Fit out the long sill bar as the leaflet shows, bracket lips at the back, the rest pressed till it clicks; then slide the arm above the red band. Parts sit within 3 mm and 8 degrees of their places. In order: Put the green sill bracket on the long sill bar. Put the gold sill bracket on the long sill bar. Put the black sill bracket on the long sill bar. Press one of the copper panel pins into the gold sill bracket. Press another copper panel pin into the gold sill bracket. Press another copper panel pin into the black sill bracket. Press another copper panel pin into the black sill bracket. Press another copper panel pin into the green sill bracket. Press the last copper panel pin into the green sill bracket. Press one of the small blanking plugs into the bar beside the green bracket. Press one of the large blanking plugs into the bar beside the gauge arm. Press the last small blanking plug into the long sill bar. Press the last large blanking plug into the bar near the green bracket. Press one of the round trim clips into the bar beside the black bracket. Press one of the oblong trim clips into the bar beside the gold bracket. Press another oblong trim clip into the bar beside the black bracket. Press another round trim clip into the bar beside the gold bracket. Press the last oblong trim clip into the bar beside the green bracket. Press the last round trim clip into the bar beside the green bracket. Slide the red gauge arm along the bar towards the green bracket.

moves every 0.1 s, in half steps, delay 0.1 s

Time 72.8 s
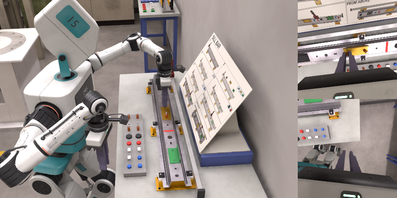C534 R462701439500600500483500401016e405665403 L520725566500600500507500400012e484665631

L500526500499502502500
L500524500
L500524500
L500508500
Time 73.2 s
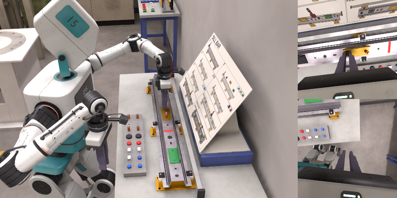C534 R462701439500600500483500401016e405665403 L520728566500600500506500400012e484666632

L500496500
L500494500
hold
hold
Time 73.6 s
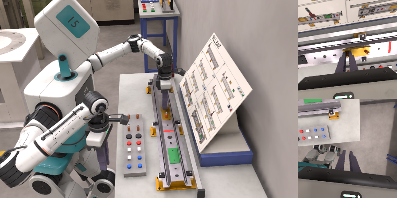C534 R463701439500600500483500401016e405666403 L520728566499600500506500400012e484666632

hold
L500494500500500500513
hold
hold
hold
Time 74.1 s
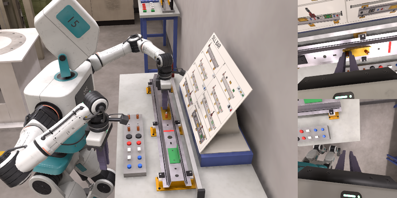C534 R463701439500600500483500401016e405665403 L520728566500600500506500400024e484666632

L500500500
L500490500e499490497
L498476499e497482497
L496464499
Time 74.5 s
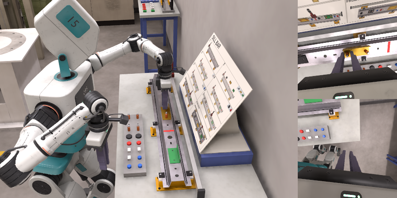C534 R462701439500600500483500401016e405665403 L520726566499600500506500400025e484665631

L492460499
L474472502
L453494503
L433514505
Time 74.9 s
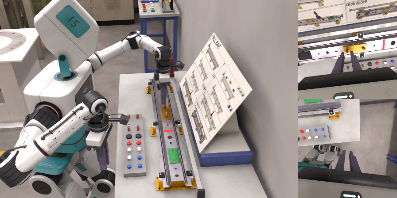C534 R462701439500600500483500401016e405665403 L518719566500600500506500400025e483662632

L418526505
L410536504e481506532
L410542506
L418544505
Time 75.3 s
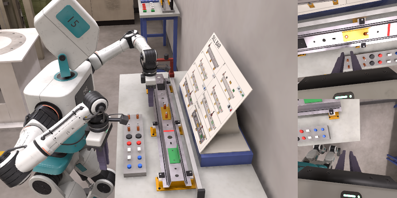C534 R462701439500600500483500401016e405666403 L500724567500600500506500400025e479663639

L432548503
L455552502
L477554501
L491548501
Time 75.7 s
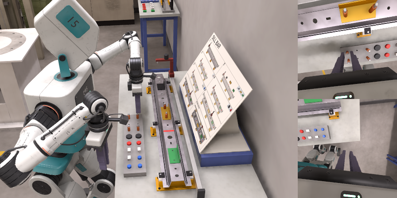C534 R462701439500600500483500401016e405666403 L486735568500600500506500400025e478667642

L497540501
L500526500
L502512501e501498498
L500504500
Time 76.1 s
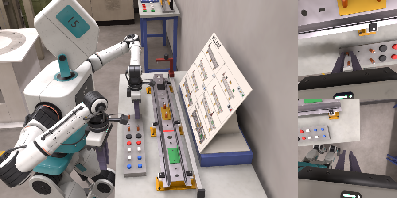C534 R462701439500600500483500401016e405666403 L485743568500600500506500400025e479671642

hold
hold
hold
L500500500500500500475
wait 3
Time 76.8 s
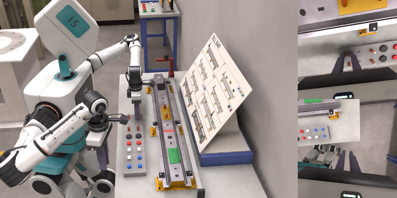C534 R462701439500600500483500401016e405665403 L485744568499600500506500400025e479670642

hold
hold
hold
L500496500
L500490500
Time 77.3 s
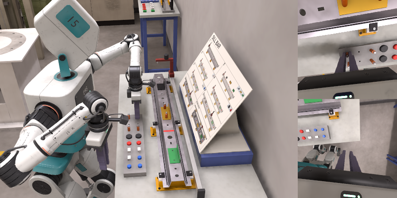C534 R462701439500600500483500401016e405665403 L485744568499600500506500400012e479670642

L500482500
L503470503
L508456509
L517450525
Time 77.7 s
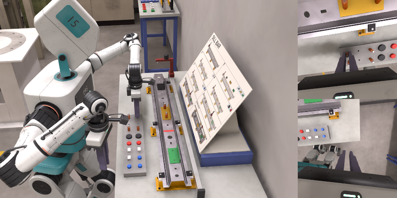C534 R462701439500600500483500401016e405665403 L485740568500600500506500400012e478669643

L531452546
L544458565
L553460576
L555462581e457500541
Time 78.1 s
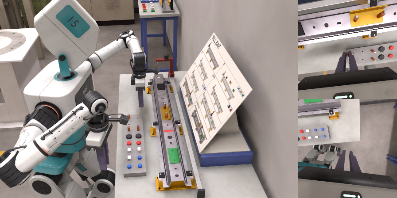C534 R462701439500600500483500401016e405665403 L491729578499600499506499400012e471668650

L557464584
L557466584
L558470585
L557474582
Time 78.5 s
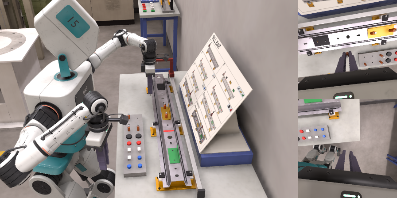C534 R462701439500600500483500401016e405666403 L503721596499600499506499400012e463669658

L551478576
L543488562503498497500
L533500547
L520506528
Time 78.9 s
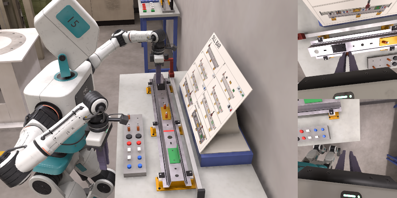C534 R462701439500600500483500401016e405666403 L514716613499600499507499400012e460670660

L509510511
L503508503
hold
hold
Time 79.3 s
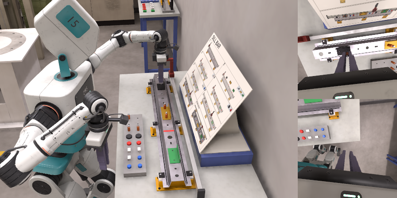C534 R462701439500600500483500401016e405666403 L517718617500600500507500400012e460671660

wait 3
L500512500
L500522500500502500500
L500526500
L500526500
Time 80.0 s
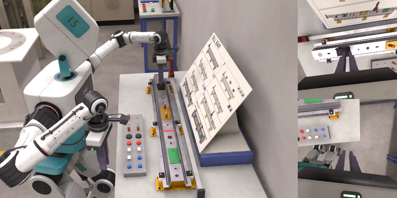C534 R462701439500600500483500401016e405665403 L517720616500600500506500400012e459672661

L500526500
L500524500
L500524500
L500526500e495498503
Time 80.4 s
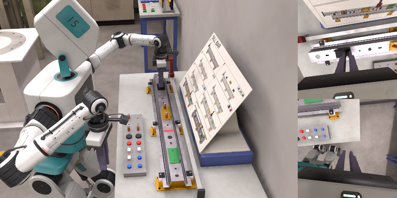C534 R462701439500600500483500401016e405665403 L517726616500600500506500400012e459674661

L500524500e497500501
L500524500497500501500e497508503
L500508500e500502500
L500496500499500502500
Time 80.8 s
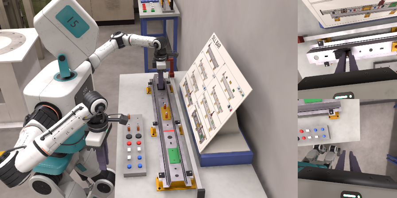C534 R462701439500600500483500401016e405666403 L517728616501600500506500400012e458674662

L500494500
hold
hold
hold
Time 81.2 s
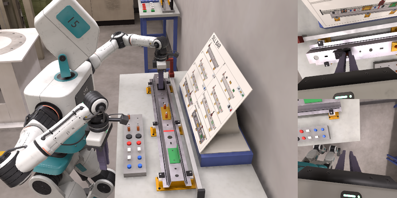C534 R462701439500600500483500401016e405666403 L517728616500600500506500400012e458674662

L500494500500500500513
hold
hold
hold
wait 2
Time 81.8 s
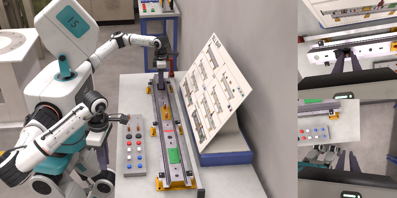C534 R462701439500600500483500401016e405666403 L517727616500600500506500400025e458673662

L500500500
L500488500
L499474497
L497464497
L490460491
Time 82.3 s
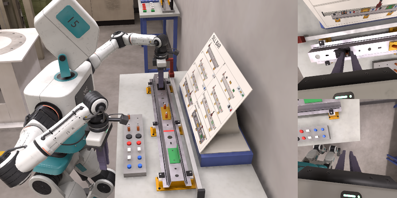C534 R462701439500600500483500401016e405666403 L517724616500600500506500400025e459673661

L475472473
L460490455
L446506440
L437514429
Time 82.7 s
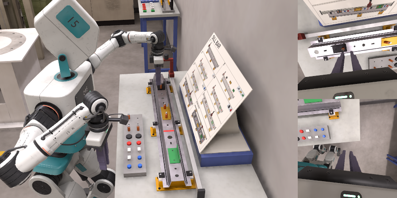C534 R462701439500600500483500401016e405666403 L512718610500600500506500400025e459671661

L432518425e509490492
L431522422
L429524422
L429526422
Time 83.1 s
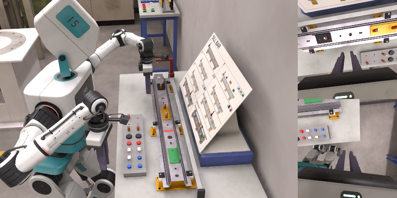C534 R462701439500600500483500401016e405665403 L497722594500600500506500400025e462669659

L431528422
L433530423e542482457
L437532429e541480452
L447534438
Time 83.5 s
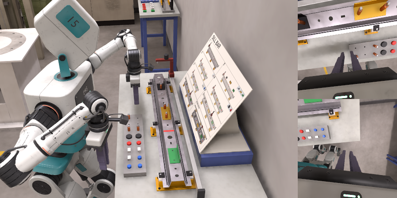C534 R462701439500600500483500401016e405665403 L482728577500600501506500400025e470666651

L463540458
L478546476
L491546489
L497542497
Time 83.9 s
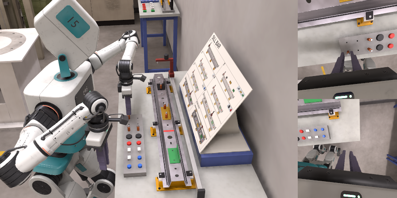C534 R462701439500600500483500401016e405666403 L474737567500600500506500400025e477666642

L501530498
L500516500
L500506500
hold
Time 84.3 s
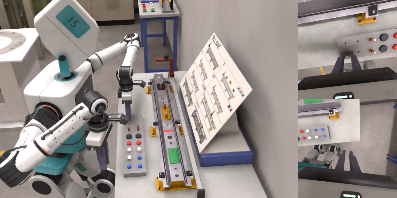C534 R462701439500600500483500401016e405666403 L473744567500600500506500400025e479669642

hold
L500500500500500500475
hold
hold
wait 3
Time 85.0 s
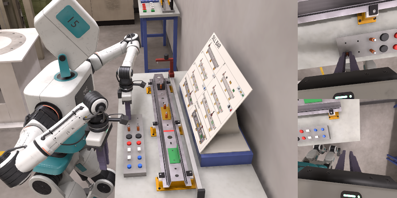C534 R462701439500600500483500401016e405666403 L473744567500600500506500400012e479669642

L500498500
L500496500
L500490500
L500482500
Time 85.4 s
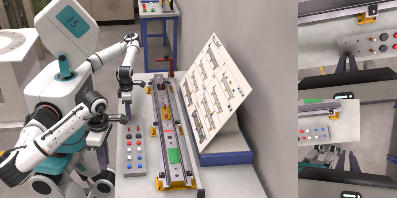C534 R462701439500600500483500401016e405666403 L473743567500600500506500400012e479669642

L503470503
L509456511e484476510
L521452526
L537458548
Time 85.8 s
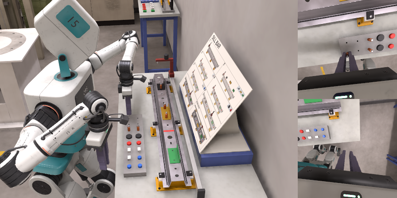C534 R462701439500600500483500401016e405665403 L475735569500600500506500400012e477666643

L550464567
L557466578
L559468583
L563468584
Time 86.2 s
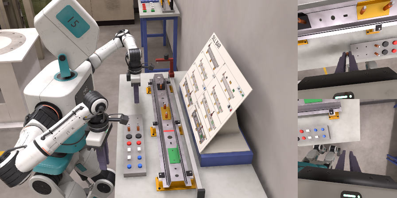C534 R462701439500600500483500401016e405666403 L486727584499600499506499400012e466668655

L565470585e463508528
L565472585e470504522
L565474585
L567476585
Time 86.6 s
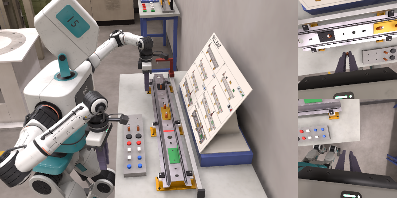C534 R462701439500600500483500401016e405665403 L499721603499600499506499400012e457671662

L564480582
L558484578
L548492564
L537500548
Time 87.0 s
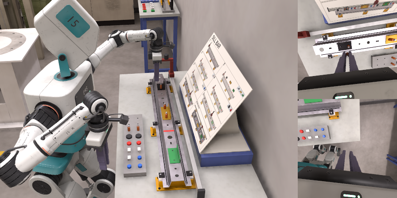C534 R462701439500600500483500401016e405665403 L512716620499600499506499400012e455672663

L524506529
L513510513
L505508504
hold
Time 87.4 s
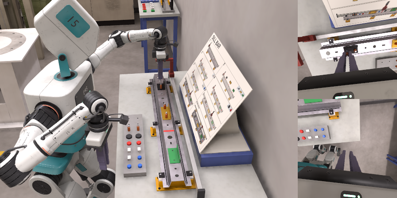C534 R462701439500600500483500401016e405665403 L517718626500600500506500400012e456673663

hold
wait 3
L500512500
L498524499
L498528499500498500500
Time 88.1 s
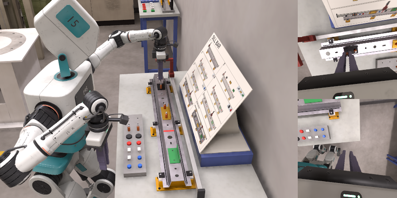C534 R462701439500600500483500401016e405665403 L517719626500600500506500400012e455673663

L500526500
L500524500
L499524502
L500522500
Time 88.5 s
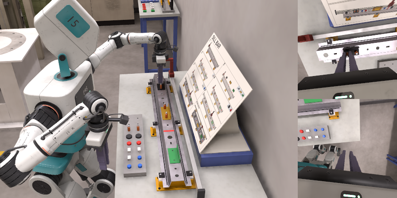C534 R462701439500600500483500401016e405665403 L516725626500600500507500400012e454675664

L500526500
L500524500
L500524500
L500508500
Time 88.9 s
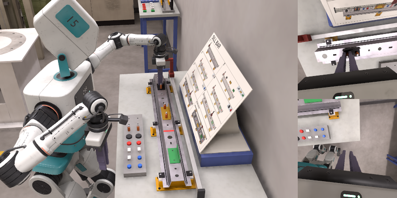C534 R462701439500600500483500401016e405665403 L516728626500600500507500400012e454676665

L500498500
L500494500
Le498490499
hold
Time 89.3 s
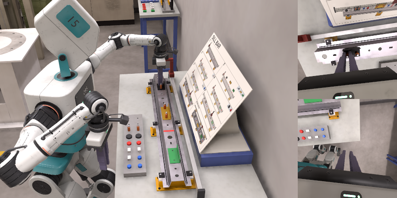C534 R463701439500600500483500401016e405665403 L516728626500600500507500400012e454676665

hold
hold
R500500500500500500508 L500494500501500498510
hold
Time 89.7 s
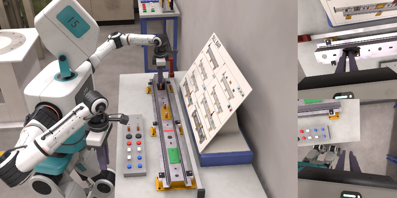C534 R463701439500600500483500401016e405666403 L516728626500600500507500400012e454675665

hold
hold
R499502502 L500500500
R500504513 L500492500
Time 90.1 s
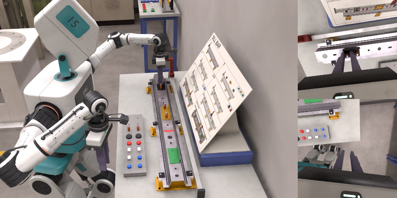C534 R462701439500600500483500401024e405665403 L517727626501600500507500400022e453675665

R504506527500498500500 L498478499
R506510546 L498462499500502500500
R508516564500496500500 L497450497
R510520583500494500500 L483444488500506500500
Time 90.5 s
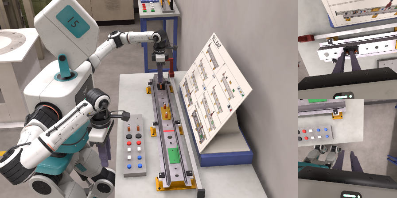C534 R463703447500600499484499401024e408664404 L516721626501600500506500400022e454674664

R513522595500494500500e553462524 L467444479500512500500
R513524601502494501500 L451444471499516502500
R514524604503492499500 L440444463499518502500
R514524604503492499500 L439450461502518501500
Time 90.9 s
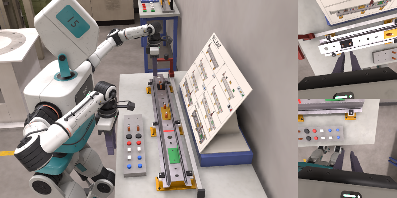C534 R466708468499600499489499401024e420656409 L508708620501600500497500400022e454671664

R512524603503494499500e572466551 L439458461502516501500e492478497
R512524603503494499500e571468559 L448470466499512502500e489476501
R514526604502492501500e571474566 L456482473499510504500e491484501
R516526604502494501500e570478574 L474500483499508504500
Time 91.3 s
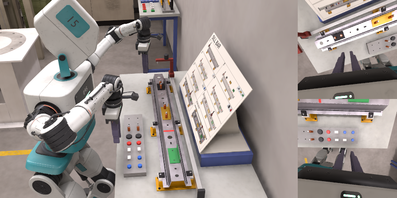C534 R469714491500600499494499400024e436649421 L495700612501600501486501401022e452667664

R516526604503494499500 L488512492
R514526604503492499500
R515526602503494499500 L498504499
R517528602503494499500e550498590
